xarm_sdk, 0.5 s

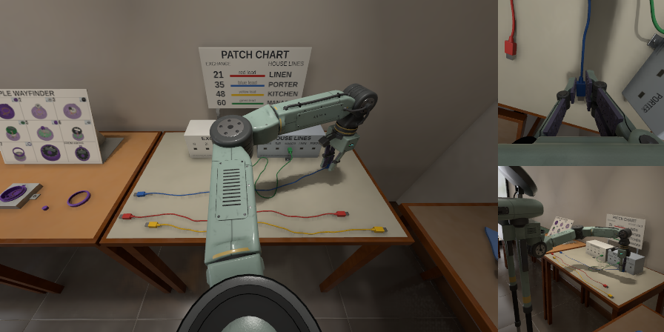R 717 -295 85, 0 0 -100, 92 40 0, 15. Base. Head 0 45. Camera 238 0 550, 71 0 -70, 0 -100 0
arm.set_servo_cartesian([716.8, -295.2, 84.9, 179.9, 0.1, 113.6])
arm.set_gripper_position(105)
base.move(0.0, 0.0, 0.0)
head.move(0.1, 44.6)

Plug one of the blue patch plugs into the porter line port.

arm.set_servo_cartesian([761.5, -283.3, 94.2, 180.0, 0.0, 155.9])
arm.set_gripper_position(0)
